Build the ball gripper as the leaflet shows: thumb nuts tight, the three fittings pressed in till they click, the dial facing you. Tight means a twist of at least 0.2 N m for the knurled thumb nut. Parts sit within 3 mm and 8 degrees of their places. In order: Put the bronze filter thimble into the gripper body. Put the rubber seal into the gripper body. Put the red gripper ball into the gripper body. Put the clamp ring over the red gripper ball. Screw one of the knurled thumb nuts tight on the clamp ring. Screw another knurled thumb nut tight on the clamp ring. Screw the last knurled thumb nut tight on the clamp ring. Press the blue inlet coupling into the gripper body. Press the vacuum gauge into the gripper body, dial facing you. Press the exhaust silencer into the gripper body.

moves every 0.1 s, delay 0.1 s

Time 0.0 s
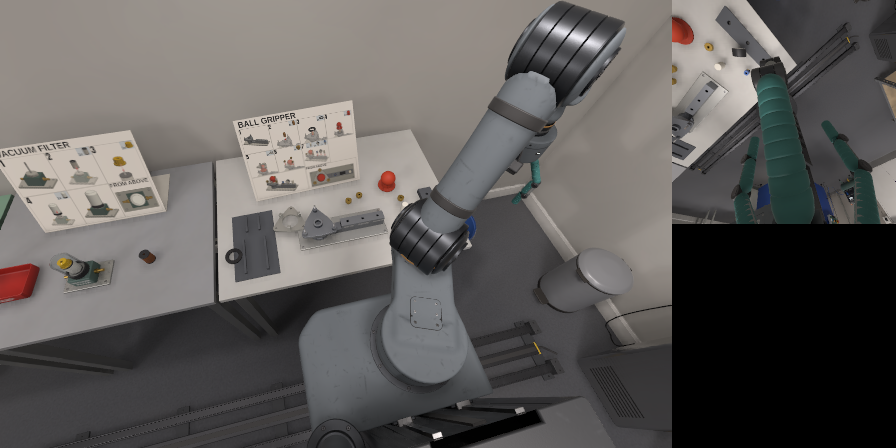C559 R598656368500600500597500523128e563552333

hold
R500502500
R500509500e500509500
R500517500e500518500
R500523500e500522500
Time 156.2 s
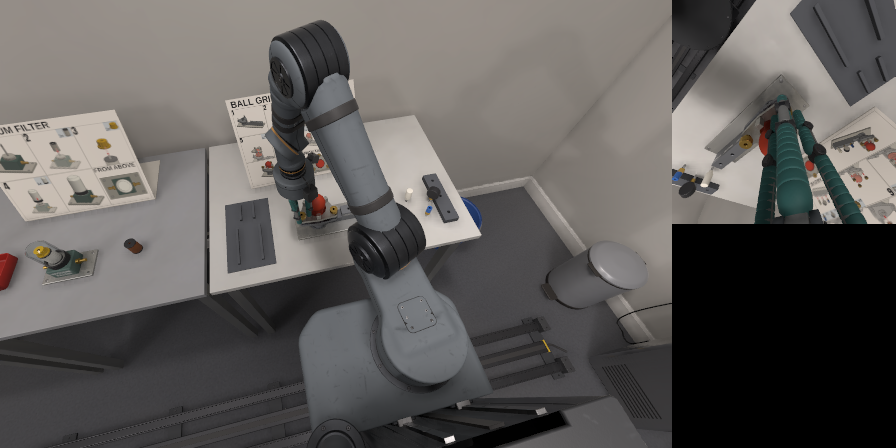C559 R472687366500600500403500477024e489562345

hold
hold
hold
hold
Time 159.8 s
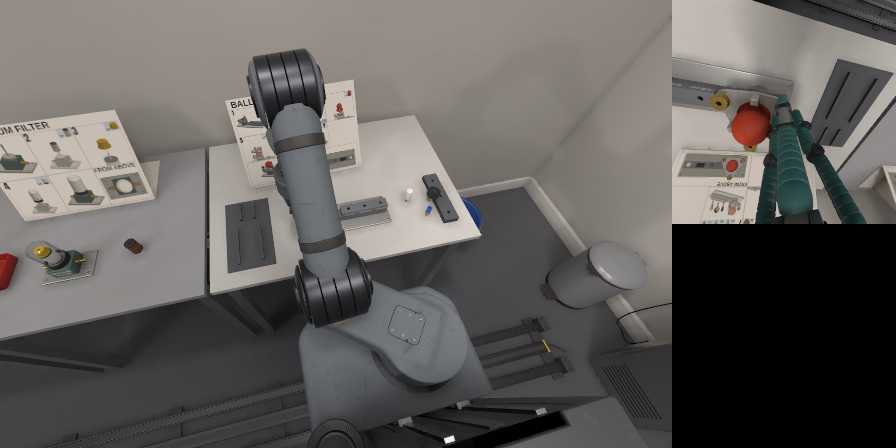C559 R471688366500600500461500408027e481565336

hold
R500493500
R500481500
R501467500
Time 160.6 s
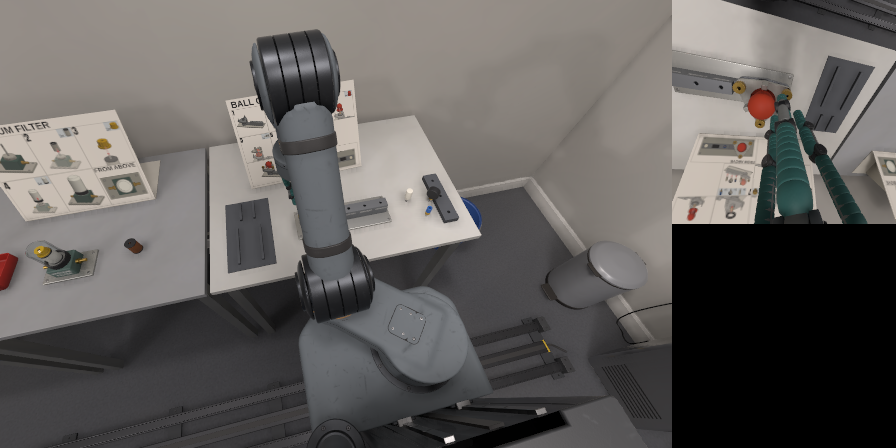C559 R477667368500600501462500408030e489553326

R550497508499496500500
R552508509499496499500
R552514509500496499500
R552516508500496500500
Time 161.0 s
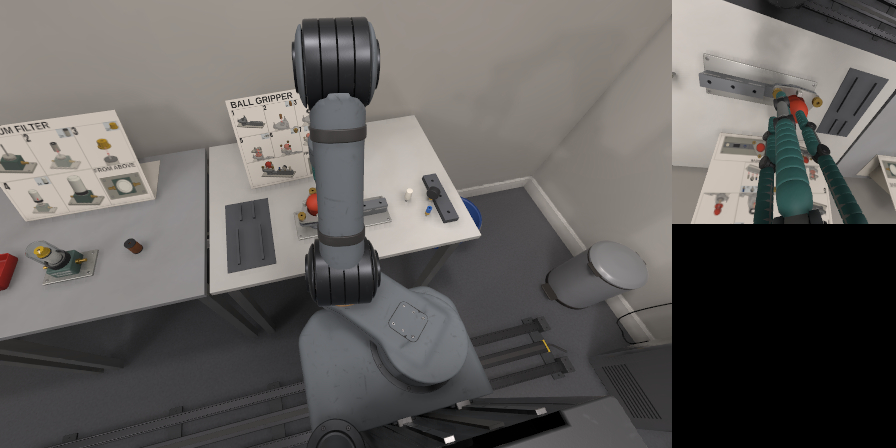C559 R499669371500600500467500405038e501553331

R551517508500497500500
R551517508500497499500
R551517508500496499500
R551517509500496499500
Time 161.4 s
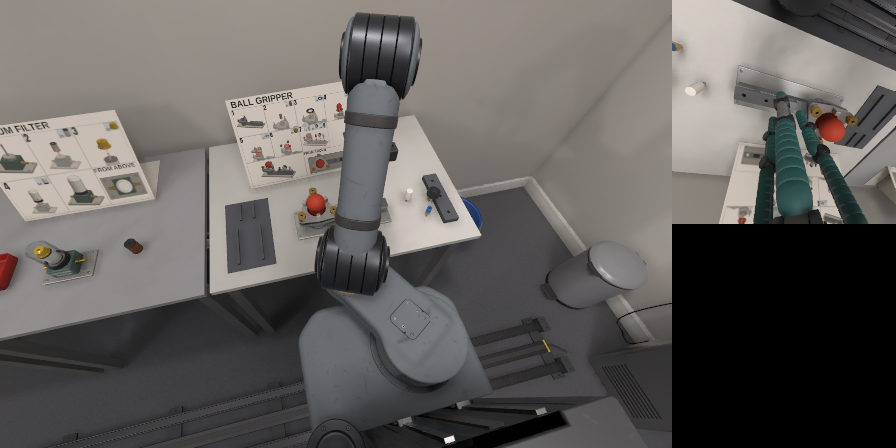C559 R525677375500600500474499404038e515556340

R551518509501497500500
R551518508501497500500
R551517508500496499500
R551517508500496499500
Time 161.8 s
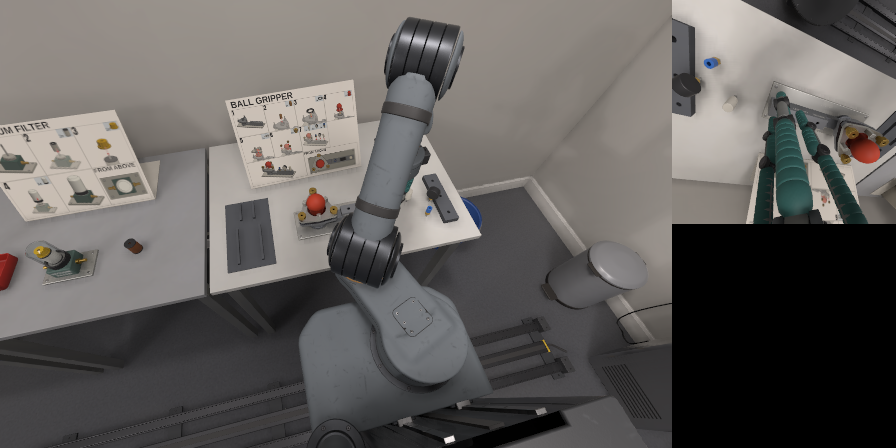C559 R544684379500600500478499402038e532563348

R550517508501496500500
R550517508501497500500
R549517508501497499500
R540515507501497499500
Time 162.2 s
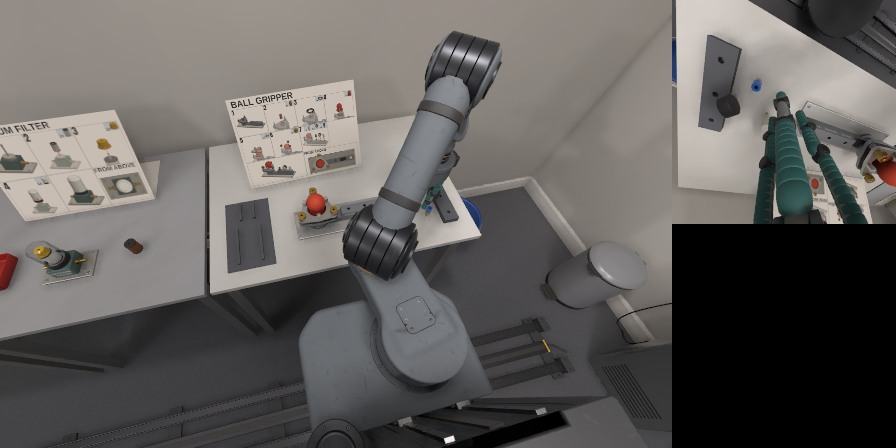C559 R566692382499600500484500401038e549570354

R527512505
R515507503500499499500
R505503501
hold
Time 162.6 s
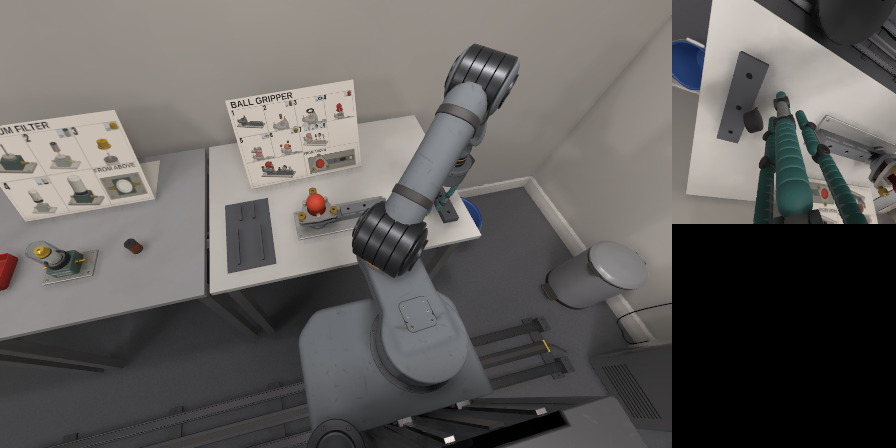C559 R574696384500600500486499401038e555575355

hold
hold
R501506499
R502513499
